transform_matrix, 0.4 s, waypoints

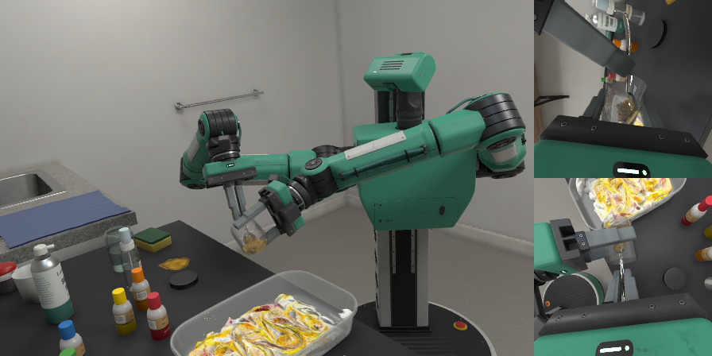R 469 -446 146, 40 20 -89, 46 -89 1, 7. L 529 -421 122, 56 -74 -37, -23 30 -93, 57. Camera 1289 -248 480, -94 -15 -29, -12 99 -10
right matrix: 0.790 0.463 0.402 0.469 0.417 -0.886 0.202 -0.446 0.450 0.008 -0.893 0.146; gripper: 0.007
left matrix: -0.798 -0.227 0.558 0.529 -0.603 0.296 -0.741 -0.421 0.003 -0.928 -0.373 0.122; gripper: 0.057

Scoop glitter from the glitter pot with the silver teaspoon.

right matrix: 0.764 0.462 0.451 0.473 0.402 -0.887 0.227 -0.443 0.505 0.008 -0.863 0.142; gripper: 0.000
left matrix: -0.798 -0.227 0.558 0.529 -0.603 0.295 -0.741 -0.421 0.003 -0.928 -0.372 0.122; gripper: 0.040
